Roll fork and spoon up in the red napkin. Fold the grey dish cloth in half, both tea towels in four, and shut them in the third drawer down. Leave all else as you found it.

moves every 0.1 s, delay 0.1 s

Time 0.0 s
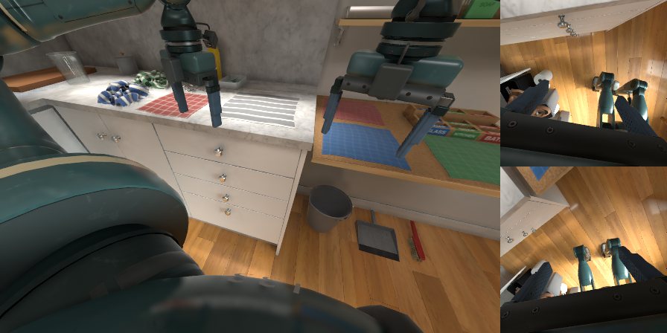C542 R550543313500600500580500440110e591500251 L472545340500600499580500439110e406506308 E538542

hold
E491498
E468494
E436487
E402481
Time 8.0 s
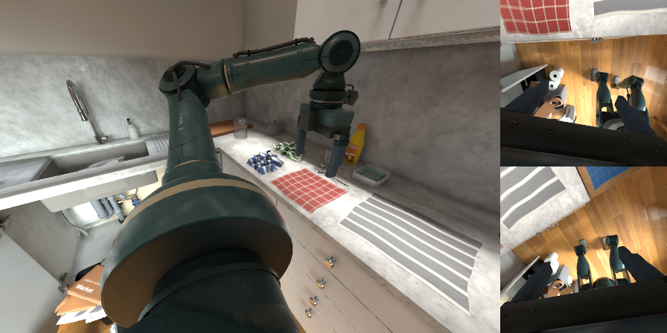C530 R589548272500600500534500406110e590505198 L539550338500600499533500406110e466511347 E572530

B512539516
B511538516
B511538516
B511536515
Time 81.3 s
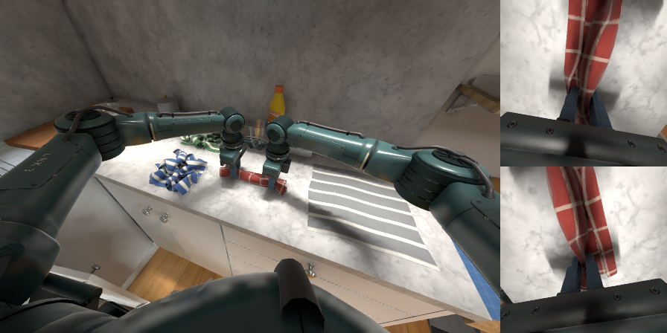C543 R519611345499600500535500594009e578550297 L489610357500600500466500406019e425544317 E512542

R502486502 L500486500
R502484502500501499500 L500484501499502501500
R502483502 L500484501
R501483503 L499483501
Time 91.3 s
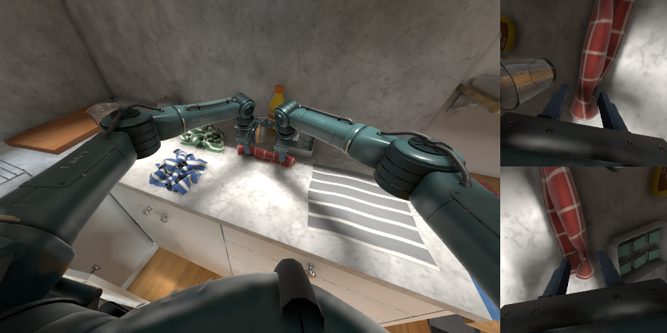C543 R533603380512594532533465588044e568545299 L502602391511594532466534412050e442544321 E512542

R496478487499497500500 L494479486498494498500e484484498
R498479483498495500500 L492480482497489497500
R500480479497493499500 L491480477496485496500
R504480475497491498500 L488481473496483496500
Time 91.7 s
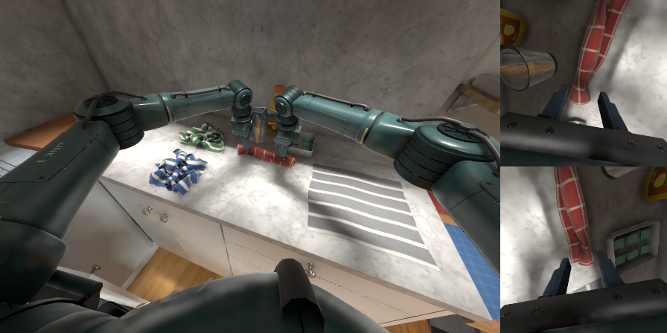C543 R532592373511594531528467590044e576538298 L499592384512594531479533408050e433537319 E512542

R508481471497491498500 L487482469496483496500
R513483467496491498500 L485484466496483496500
R516486465496492498500 L484486463495483496500
R517489465497493499500 L483489463495485496500e474491490
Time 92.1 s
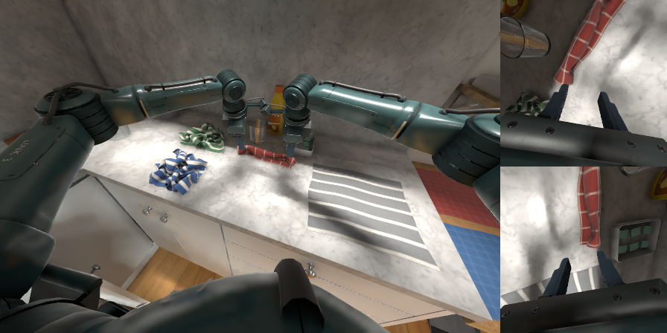C543 R535585362510595529516470594044e586535295 L494585372510595529501529404050e424534317 E512542

R518491466497493499500 L484492464496486496500
R518494467497494499500e528494484 L485495466497488497500
R516497470497494499500e525494484 L485497469497489497500
R516499472497495499500 L486498471497490497500
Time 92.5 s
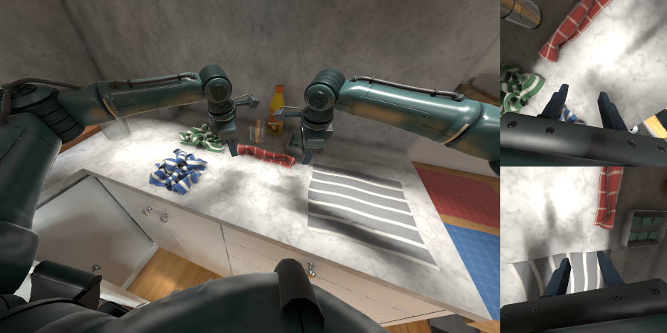C543 R544581346509596526505473596044e602532287 L486581355509596526525523406050e411532311 E512542

R514499475498496499500 L488499475497492498500
R508500485 L493500485498495499500
R503500495
hold
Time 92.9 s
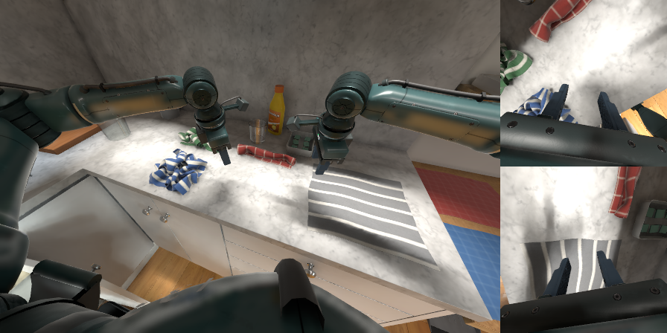C543 R549580338509596525500475597044e608531284 L482580347509597524534520408050e406532308 E512542

hold
hold
B499497500
L500500500 B499492500
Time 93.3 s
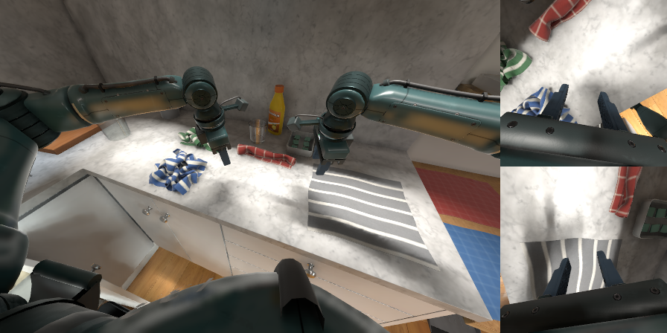C543 R549580338509597525500475597044e608531284 L482580347509597524535519408050e407532308 E512542

B498487500
B497482500
B495476501
B494472501
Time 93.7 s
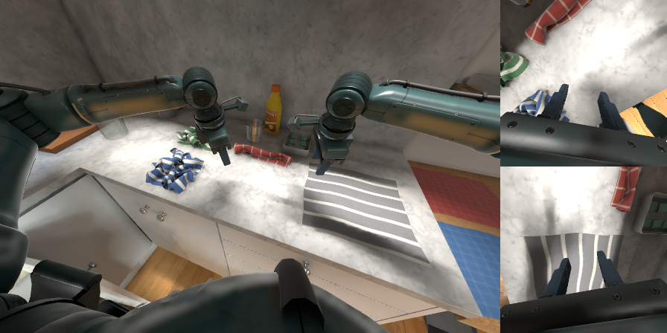C543 R549580338509597524500475597044e609531283 L483580347509597524535519408050e408532307 E512542

B494469501
B494466500
B494464500
B493463501
